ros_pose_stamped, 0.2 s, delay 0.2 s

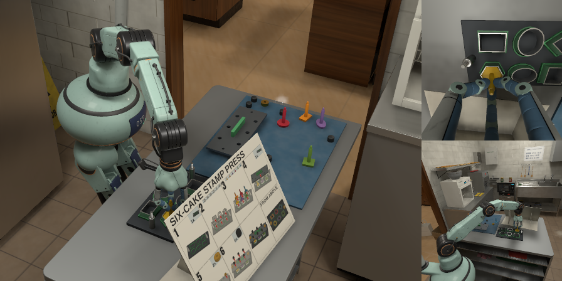R 414 -525 79, -2 0 -100, 62 79 -1, 6, tips 0 -12 146, 10 6 146, -8 5 146. Base. Camera 859 -1611 1211, -23 76 -61, 95 30 2
pose: {position: {x: 0.4145, y: -0.5246, z: 0.0789}, orientation: {x: -0.326, y: -0.945, z: 0.005, w: 0.007}}
gripper: {position: 0.0064}
thumb: {thumb_x: 0.0000, thumb_y: -0.0121, thumb_z: 0.1458}
index: {index_x: 0.0104, index_y: 0.0055, index_z: 0.1459}
middle: {middle_x: -0.0085, middle_y: 0.0047, middle_z: 0.1460}
base: {forward: 0.0000, left: 0.0000, turn_left: 0.000}

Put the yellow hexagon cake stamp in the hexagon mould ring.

pose: {position: {x: 0.4144, y: -0.5247, z: 0.0685}, orientation: {x: -0.326, y: -0.945, z: 0.005, w: 0.007}}
gripper: {position: 0.0000}
thumb: {thumb_x: 0.0000, thumb_y: -0.0009, thumb_z: 0.1397}
index: {index_x: -0.0046, index_y: -0.0041, index_z: 0.1360}
middle: {middle_x: 0.0057, middle_y: -0.0040, middle_z: 0.1369}
